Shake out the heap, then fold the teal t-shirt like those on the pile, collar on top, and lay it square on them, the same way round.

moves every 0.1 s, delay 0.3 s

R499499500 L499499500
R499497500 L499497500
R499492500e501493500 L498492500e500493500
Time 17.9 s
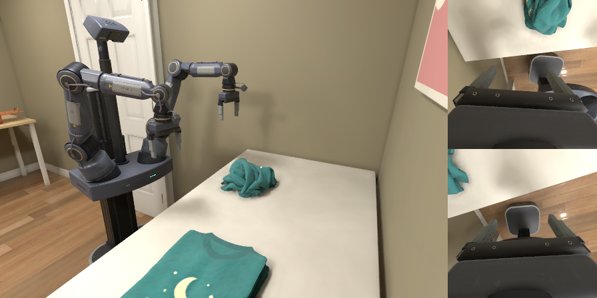C520 R443588482500600500434500425110e366514484 L508570564500600500434500425110e440513602

R498485500e500484500 L498484500e500484500
R498478500e500478500 L498477500e500478500
R498474500e500478500 L499473500e501478499
R499473500e500478500 L499473500e501478499
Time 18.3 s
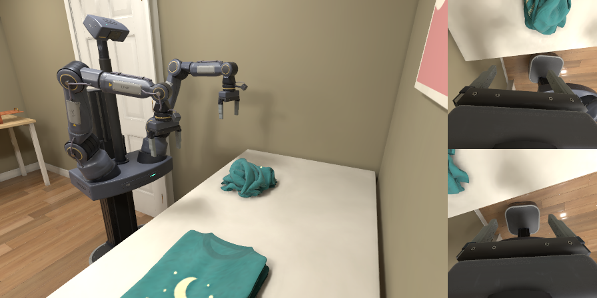C520 R444585482499600500434500425110e366513484 L508568564500600500434500425110e440512602

R499475500e500479500 L499475500e501479499
R499477500e501479500 L498477500e501479500
R499479500e501479500 L498479500e501479500
R499479500e501479500 L499479500e500479499
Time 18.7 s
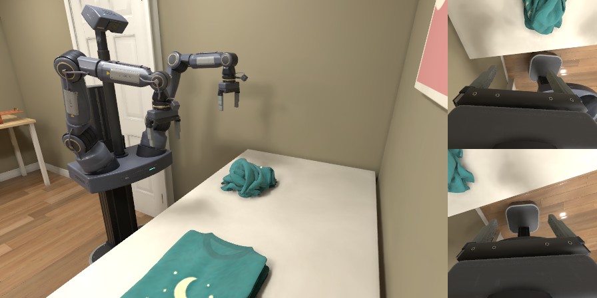C520 R443573482500600500434500425110e366502484 L508556564500600500434500425110e440500602

R498479500e500479499 L499479500e500479499
R498479500e500479499 L498478500e501479500
R498480500e501479500 L498479500e501479500
R499482500e502479500 L499482500e500478500
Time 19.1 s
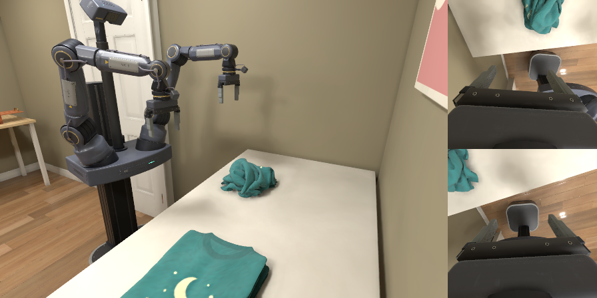C520 R443564482500600500434500425110e366493484 L508547564500600500434500425110e440491602

R499489500e502484499 L499489500e500483500
hold
hold
hold
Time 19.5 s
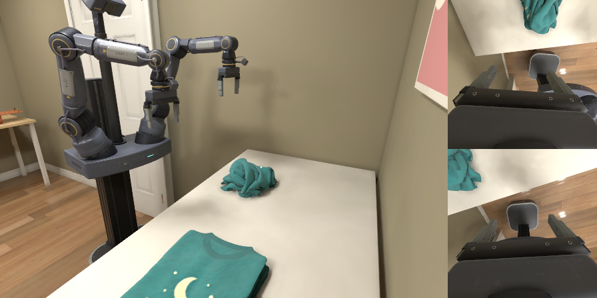C520 R443558482500600500434500425110e366484484 L508541564500600500434500425110e440483602

hold
hold
B502502501
B509507506
B520515514
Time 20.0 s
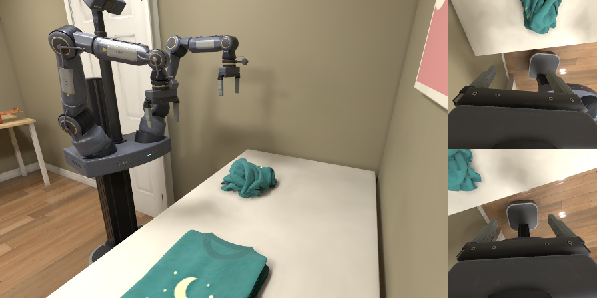C520 R443558482500600500434500425110e366484484 L508541564500600500434500425110e440483602

R502500501 B532524521
B541531527
R503500501 B546535530
B549539533
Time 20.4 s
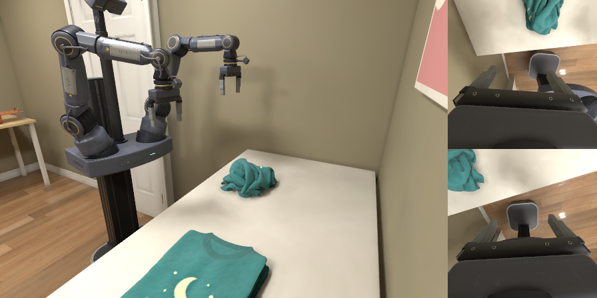C520 R448557483500600500436500423110e373484484 L511540566500600500436500424110e444483603

B549539533
B547537532
B541532528
B533525523
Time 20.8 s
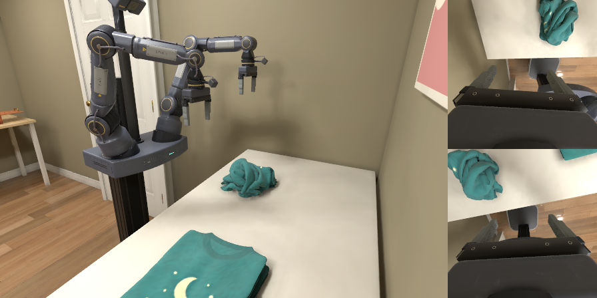C520 R479558489500600500442500418110e403484483 L535541577500600500442500418110e463483609

B523517516
B512509508
hold
hold
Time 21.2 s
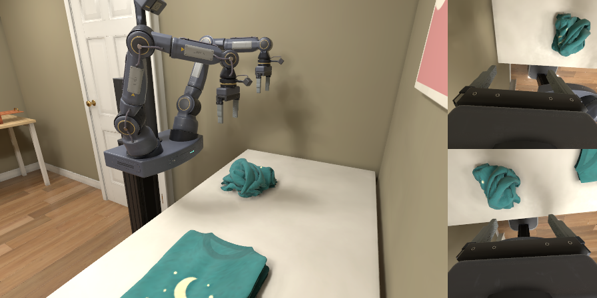C520 R509558499499600500450499413110e434484486 L557541592500600500450500413110e482483617

hold
hold
hold
hold
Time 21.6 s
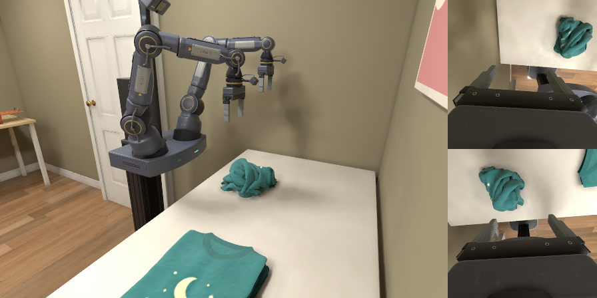C520 R511557500500600500451500413110e435484487 L558540593500600500450500413110e483483618

hold
R492499494500497496497 L500509482500500500495
R486498488499493491500 L502519465500500500490
R483498484499491489494 L502524457
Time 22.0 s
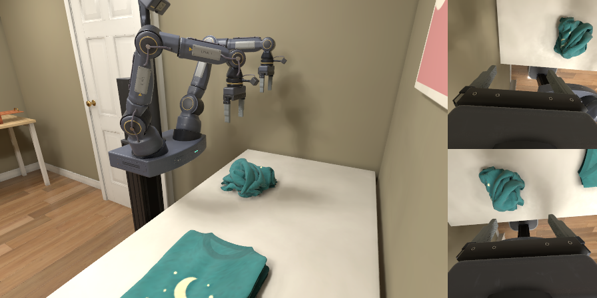C520 R512558500500600500451500413110e436484487 L559541593500600500450500413110e484483617

R483497485500491489491 L502522459500500499485
R484497486500492490500 L502524461
R484497486499492490497 L502525462500500500495
R484498487499492490500 L502526463
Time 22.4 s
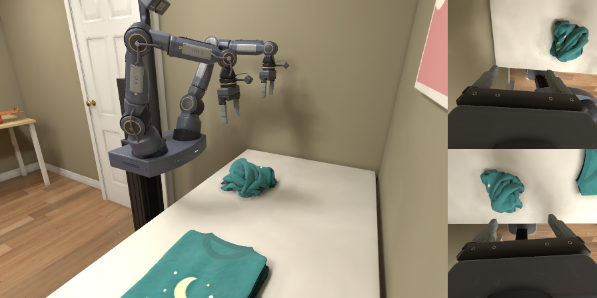C520 R507557495511599499460504409104e422481484 L560548580500600500450500413095e490484613

R483497486499492489497 L502526463500500500495
R483497486499492489500 L501526465
R484497487499491490497 L501526467499500499495
R484497487499491490500 L501527468
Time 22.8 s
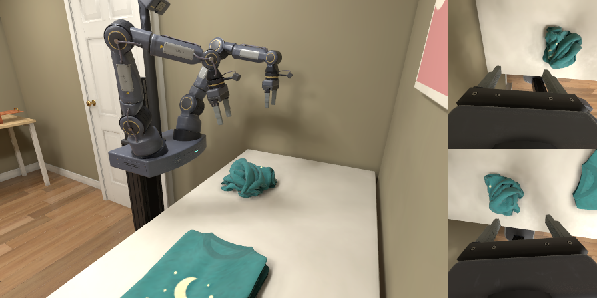C520 R500557490526597501472508404095e407480483 L561559564499600501451500413085e498487605

R484497486499492490497 L500528469500500500495
R484497487500492490500 L500528471
R483497487500492489496 L500529472500500499495
R483496487499491489500 L500529473
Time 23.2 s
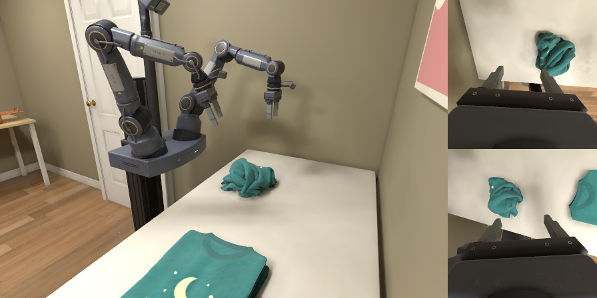C520 R494556484540591503486510402089e393481485 L561571549500600500451500413075e505491597

R483496487499491490497 L499529474499500500497
R484496487499491490500 L499530475
R484497488499492490497 L499531476500500500497
R483497488499492489500 L498531478
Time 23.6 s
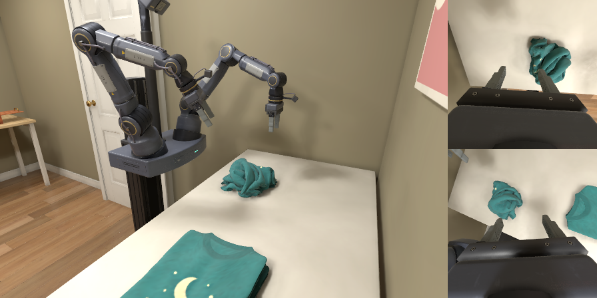C520 R487554478553584509499511401082e381482489 L561583537500600501451501413067e511496588

R483496488499491490497 L498531479
R483496488499491490500 L498533480
R484496488499491490497 L499533481499500499495
R483497488499491489500 L499535481
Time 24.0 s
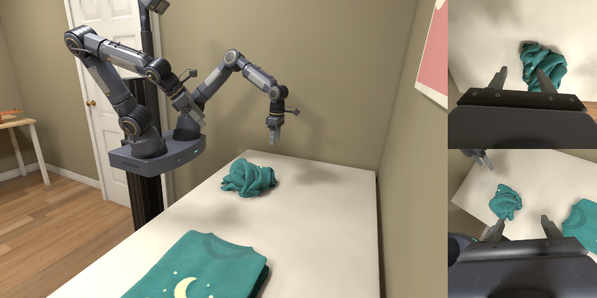C520 R481553473563577514511509401079e374484491 L561595528500600501451500413064e515502581

R483496488499492489497 L498534483499500500497
R482496489499492490500 L497535484500500500500
R483496490499492491500 L497533486
R489498493499494494500 L498522491
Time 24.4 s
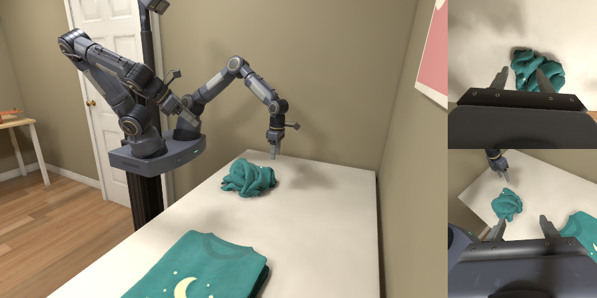C520 R474552468571566522525505403073e368487492 L561610520500600500451500413059e519510572

hold
hold
hold
L499499501
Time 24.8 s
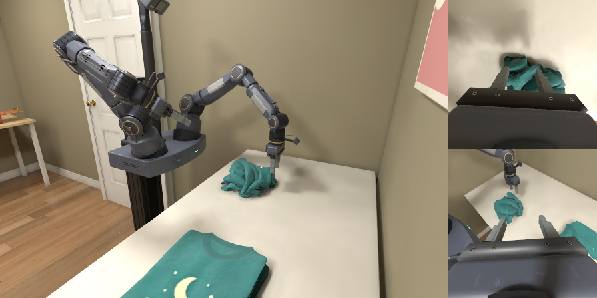C520 R468551463577557529535500406070e365489491 L560623514500600501451501413056e522518565

hold
R499499502 L499499501
hold
R499499502
L499499501
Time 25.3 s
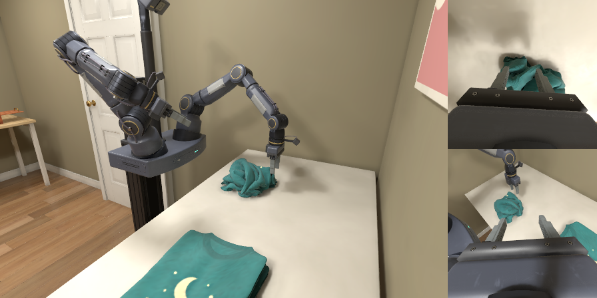C520 R468551463577557529535500407070e365489491 L560623514500600500451500413056e522518565

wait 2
L499513501
L499526501
L499531502
L499527502
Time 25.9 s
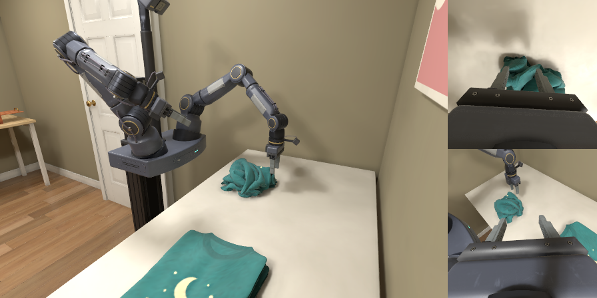C520 R468551464577557529535500406070e365489491 L560624514500600500451500413056e522519565

L498523501499500500500
L498518500
L499515500
L499512501
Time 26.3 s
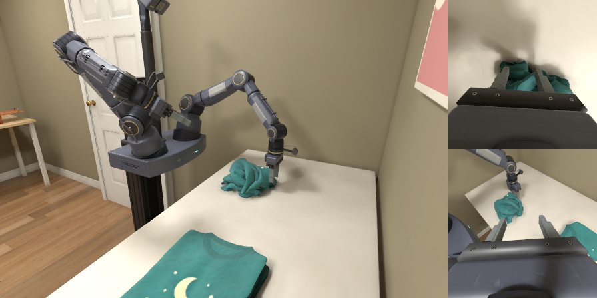C520 R468551464577557529535500406070e365489491 L559635514500600501451500413056e524524562

L499510501
L498508501
hold
hold
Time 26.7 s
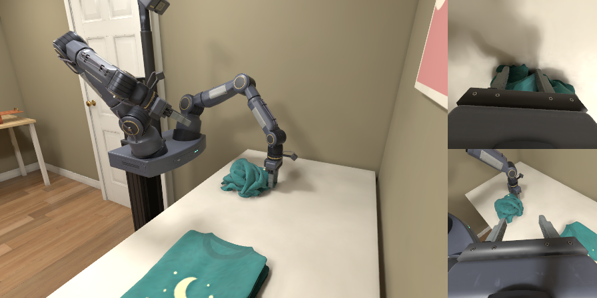C520 R468551464577557529535500406070e365489491 L559641514500600500451500413056e526529561

L499504501
hold
L499504501499500500490
L499504501499500500490
L498504501499500501490
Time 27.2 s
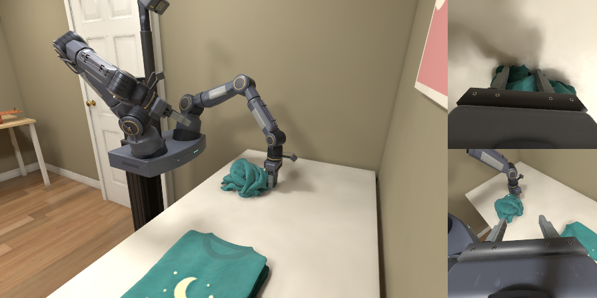C520 R468551464577557529535500406070e365489491 L559642514501600500451501413056e526530560

hold
hold
L498503501499500500495
hold
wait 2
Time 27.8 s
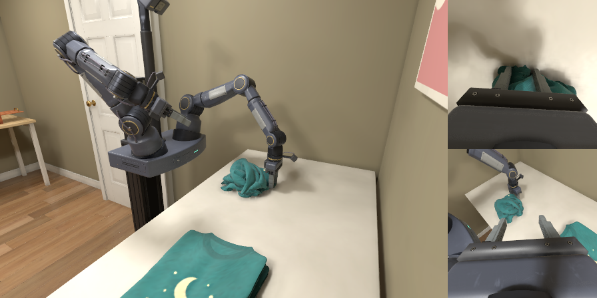C520 R468551464577557529535500407070e365489491 L559642514500600501451501413047e526530560

hold
L498504500499500501490
L498504500499500501490
L497503500499500501494
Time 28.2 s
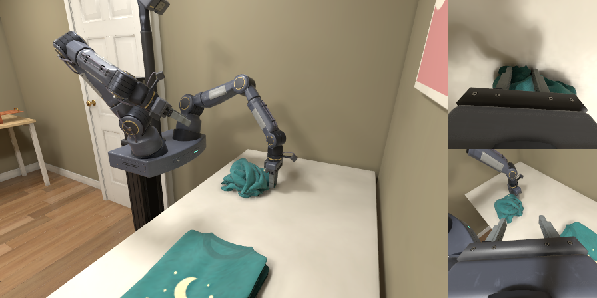C520 R468551464577557529535500406070e365489491 L559642514501600501451501413042e526530560

hold
L498504500499500501490
L498504501499500500490
L497503501499500500492
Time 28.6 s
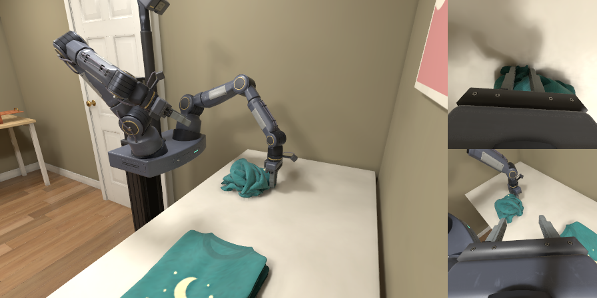C520 R468551464577557529535500406070e365489491 L559642514500600501451501413029e526530560

hold
L498504500499500501492
L498504501499500501492
L498504502500500501495
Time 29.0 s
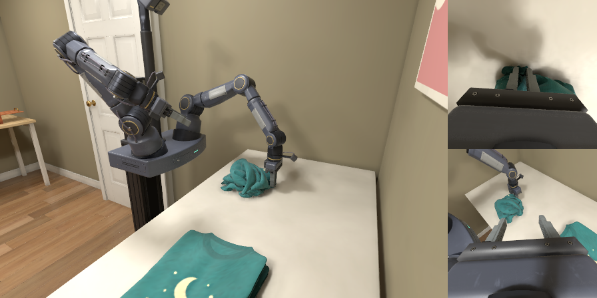C520 R468551464577557529535500406070e365489491 L559642514501600500451501413016e526529560

L498504501500501500495e503504503
Le502503502
L498503502
hold
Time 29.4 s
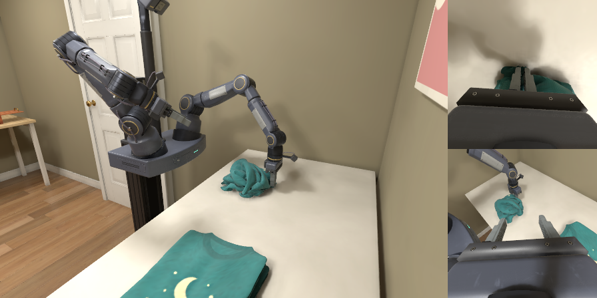C520 R468551464577557529535500406070e365489491 L559642514500600500451500413007e526530560

hold
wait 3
L498492502
L497480502
L497472502
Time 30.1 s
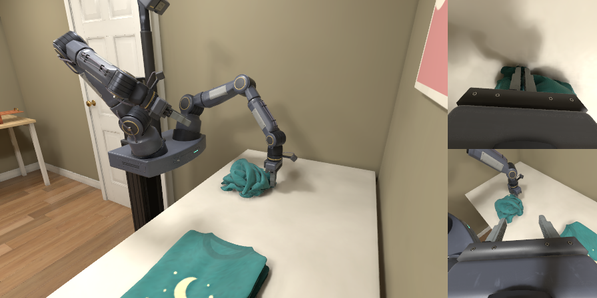C520 R468551464577557529535500406070e365489491 L559642514500600500451500413007e526530561

L497468501
L497465501500499501500
L497463500
L496463501
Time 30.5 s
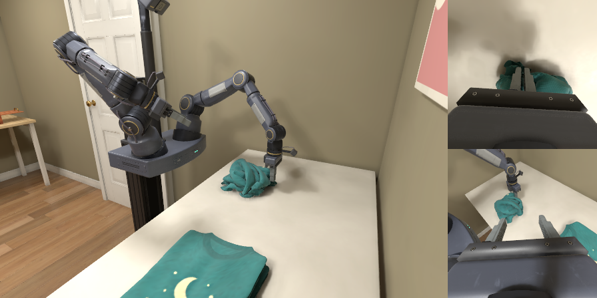C520 R468551464577557529535500406070e365489491 L558634514500600500451500413006e525525563

L496462501
L497460500498500496500
L498457499495500492500
L497455500494500490500
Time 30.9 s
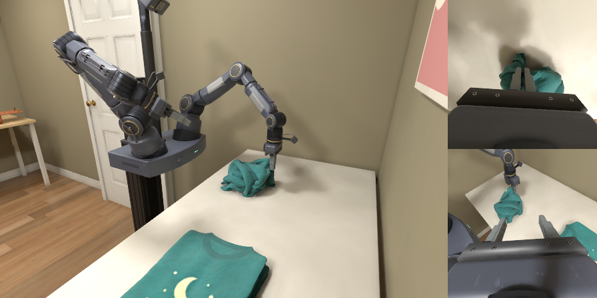C520 R468551464577557529535500406070e365489491 L557619514500600500451500413006e521516566

L497452500494500489500
L496451499495500489500
L496449499495500490500
L495448499494500490500
